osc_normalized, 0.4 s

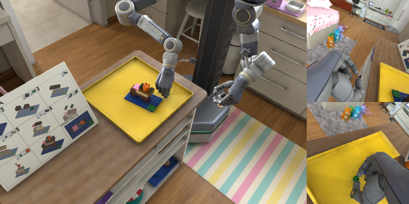R 454 89 10, 0 0 -100, 90 44 0, 3, tips 18 33 106, 18 58 108, 6 44 68, -9 40 60, -21 39 54. L 449 309 165, 47 -67 -58, -82 -58 -1, 4, tips 17 -33 106, 18 -61 108, 7 -43 74, -10 -41 66, -22 -40 59. Base. Camera 1109 572 916, -49 -42 -77, -68 73 3

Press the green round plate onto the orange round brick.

[0.064, -0.035, 0.414, -0.005, -0.008, 0.074, 1.00, 0.000, 0.000, 0.000, 0.000, 0.000, 0.000, 0.000, 0.000, -0.015, 0.001, 0.006, -0.007, -0.004, 0.006, -0.015, 0.000, 0.000, 0.000, 0.000, 0.000, 0.000, 0.92, 0.000, 0.000, 0.000, 0.000, 0.000, 0.000, 0.000, 0.000, 0.000, 0.000, 0.000, 0.000, 0.000, 0.000, 0.000, 0.000, 0.000, 0.000]
